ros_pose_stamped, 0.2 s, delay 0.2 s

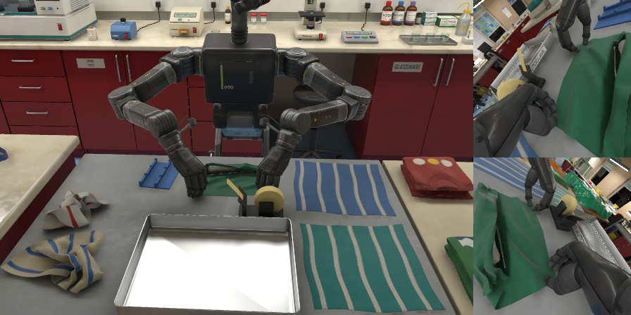R 631 -111 815, 1 1 -100, 62 79 2, 15, tips 15 33 124, 21 64 126, 4 63 125, -12 64 122, -28 66 109. L 617 109 813, 1 -2 -100, -80 61 -2, 5, tips 16 -41 121, 21 -61 124, 4 -62 124, -12 -60 122, -27 -62 109. Base. Camera 1634 68 1520, -86 -4 -51, -5 100 0
right_pose: {position: {x: 0.6307, y: -0.1110, z: 0.8147}, orientation: {x: 0.325, y: 0.946, z: 0.009, w: 0.003}}
right_gripper: {position: 0.0154}
right_thumb: {thumb_x: 0.0153, thumb_y: 0.0332, thumb_z: 0.1238}
right_index: {index_x: 0.0209, index_y: 0.0637, index_z: 0.1255}
right_middle: {middle_x: 0.0041, middle_y: 0.0635, middle_z: 0.1254}
right_ring: {ring_x: -0.0123, ring_y: 0.0641, ring_z: 0.1218}
right_little: {little_x: -0.0278, little_y: 0.0660, little_z: 0.1094}
left_pose: {position: {x: 0.6172, y: 0.1090, z: 0.8134}, orientation: {x: -0.444, y: 0.896, z: -0.010, w: 0.003}}
left_gripper: {position: 0.0051}
left_thumb: {thumb_x: 0.0163, thumb_y: -0.0411, thumb_z: 0.1212}
left_index: {index_x: 0.0212, index_y: -0.0606, index_z: 0.1241}
left_middle: {middle_x: 0.0044, middle_y: -0.0619, middle_z: 0.1240}
left_ring: {ring_x: -0.0120, ring_y: -0.0599, ring_z: 0.1220}
left_little: {little_x: -0.0272, little_y: -0.0619, little_z: 0.1093}
base: {forward: 0.0000, left: 0.0000, turn_left: 0.000}

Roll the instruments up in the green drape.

right_pose: {position: {x: 0.6309, y: -0.1114, z: 0.8145}, orientation: {x: 0.325, y: 0.946, z: 0.008, w: 0.003}}
right_gripper: {position: 0.0000}
right_thumb: {thumb_x: 0.0163, thumb_y: 0.0463, thumb_z: 0.1200}
right_index: {index_x: 0.0209, index_y: 0.0551, index_z: 0.1229}
right_middle: {middle_x: 0.0041, middle_y: 0.0594, middle_z: 0.1235}
right_ring: {ring_x: -0.0123, ring_y: 0.0575, ring_z: 0.1218}
right_little: {little_x: -0.0278, little_y: 0.0605, little_z: 0.1094}
left_pose: {position: {x: 0.6169, y: 0.1085, z: 0.8127}, orientation: {x: -0.444, y: 0.896, z: -0.009, w: 0.002}}
left_gripper: {position: 0.0096}
left_thumb: {thumb_x: 0.0151, thumb_y: -0.0376, thumb_z: 0.1224}
left_index: {index_x: 0.0208, index_y: -0.0604, index_z: 0.1241}
left_middle: {middle_x: 0.0044, middle_y: -0.0607, middle_z: 0.1239}
left_ring: {ring_x: -0.0120, ring_y: -0.0592, ring_z: 0.1220}
left_little: {little_x: -0.0272, little_y: -0.0611, little_z: 0.1093}
base: {forward: 0.0000, left: -0.0001, turn_left: 0.000}
